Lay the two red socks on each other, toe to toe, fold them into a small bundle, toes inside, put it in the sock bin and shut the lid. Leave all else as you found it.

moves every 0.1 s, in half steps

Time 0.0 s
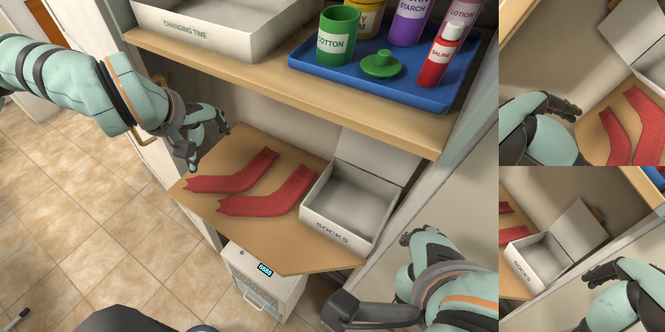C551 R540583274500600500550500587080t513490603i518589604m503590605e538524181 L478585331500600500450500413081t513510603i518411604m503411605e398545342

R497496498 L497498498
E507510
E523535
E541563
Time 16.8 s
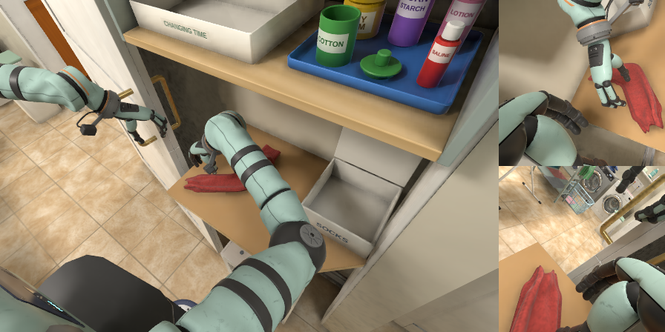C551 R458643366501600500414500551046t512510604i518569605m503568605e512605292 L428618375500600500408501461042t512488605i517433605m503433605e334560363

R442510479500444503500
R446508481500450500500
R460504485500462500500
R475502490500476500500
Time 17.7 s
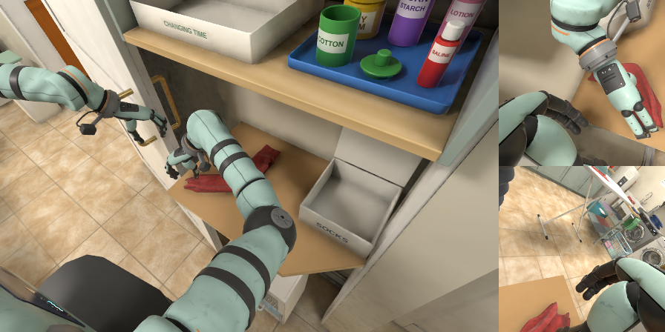C551 R445646363500600500401500511046t512510604i518569605m503568605e502606299 L428618375500600500408500461042t512488605i517433605m503433605e334560363

hold
R503496497 L502498496
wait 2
L502496496
hold
R500500497
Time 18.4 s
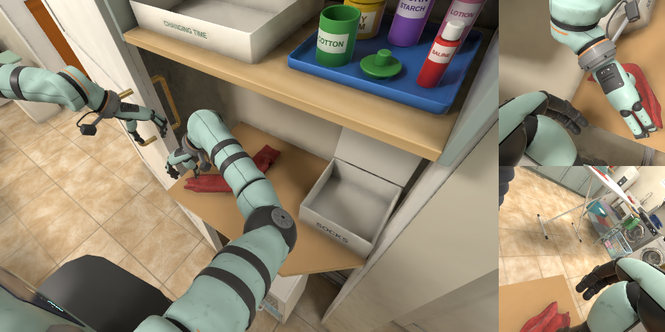C551 R446646363500600500401500511046t512510604i518569605m503568605e502606298 L428618375500600500408500461042t512488605i517433605m503433605e334560363

R503516497
R503534497
R503540497
R504536499t500503500i500497500m500497500
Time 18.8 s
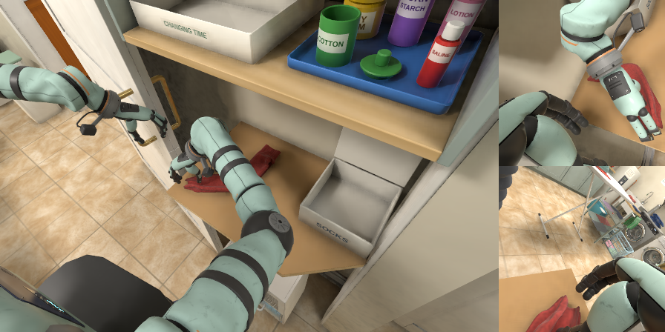C551 R446653363500600500401500511046t512510604i518569605m503568605e501609298 L428618375500600500408500461042t512488605i517433605m503433605e334560363

R504520499t500505500i500495500m500495500
R506504498t500505500m500495500
R506498498t500505500i500495500m500495500
R506498498t500504500i500495500m500495500
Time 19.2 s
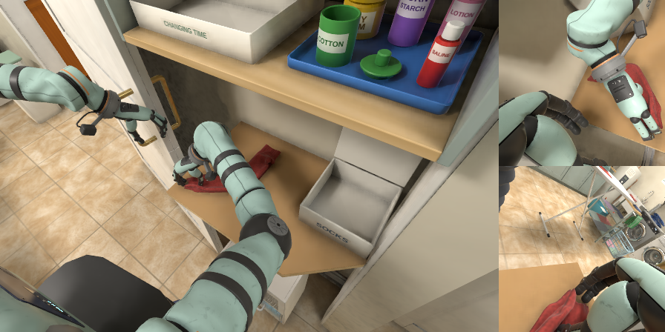C551 R447655363500600500401500511037t513514604i518564605m503563605e500610297 L428618375500600500408500461042t512488605i517433605m503433605e334560363

R507498496t500504500i500495500m500495500
R507498496t500504500i500495500m500495500
R506498498t500504500i500495500m500495500
R506498498t500504500i500495500m500495500
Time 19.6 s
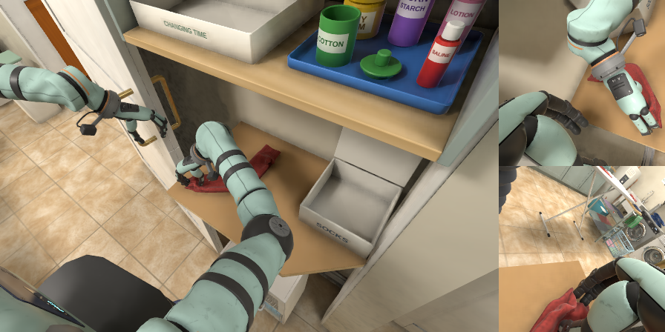C551 R449655363500600500401500511026t513519604i517558605m503557605e501610297 L428618375500600500408500461042t512488605i517433605m503433605e334560363

R506498498t500504500i500495500m500495500
R505498496t500504500i500494500m500495500
R506498495t500504500i500494500m500494500
R507498496t500504500i500494500m500494500
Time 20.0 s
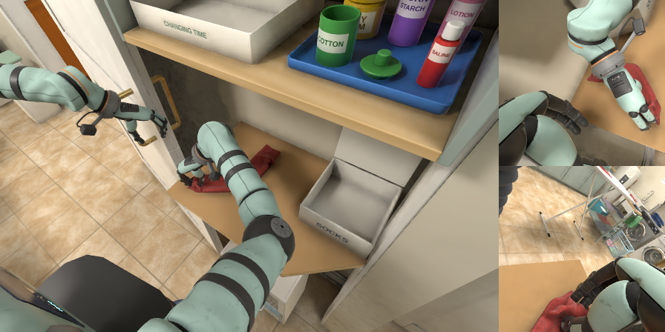C551 R450655363500600500401500511016t513523604i517551606m503551606e501610296 L428618375500600500408500461042t512488605i517433605m503433605e334560363

R506498498t500504500i500494500m500494500
R506498498t500504500i500494499m500494499
R507498496t500504500i500493499m500494499
R507498496t500504500i500494499m500494499
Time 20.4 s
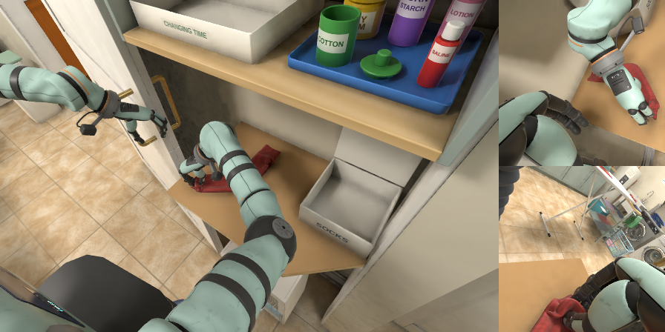C551 R451655363500600500401500511004t513528604i518544605m503544605e502610296 L428618375500600500408500461042t512488605i517433605m503433605e334560363

R506498498t500504500m500495500
R509494498t500505500i500495499m500495500
R514474498503498500500t500506500
R523454501504498499500t500507499
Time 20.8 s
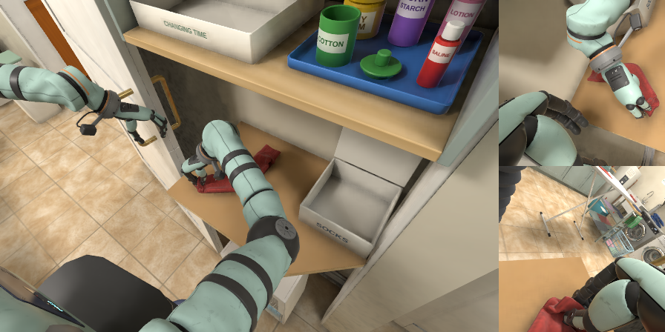C551 R453653363500600501401500510000t513529605i518542605m503540606e504609295 L428618375500600500408500461042t512488605i517433605m503433605e334560363

R543442507510496499500t500505499i500498499
R565440510514492501500t500510497i499494498m501495498
R583456512518490505500t501514495i499492497m501494497
R591480516521490508500t501516495i499491497
